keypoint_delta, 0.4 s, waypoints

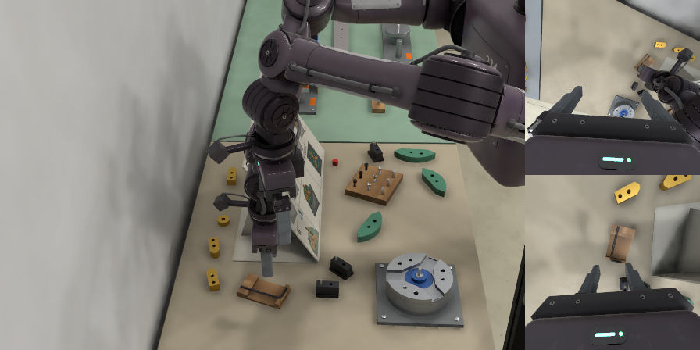R -42 1047 1080, 0 100 0, 12 0 99, 46. L -19 793 931, 0 100 0, -17 0 99, 110. Base. Camera 1161, -3 61 79, 100 5 0

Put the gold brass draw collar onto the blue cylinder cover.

R429506538534500504465500494 L500500500 B500500500
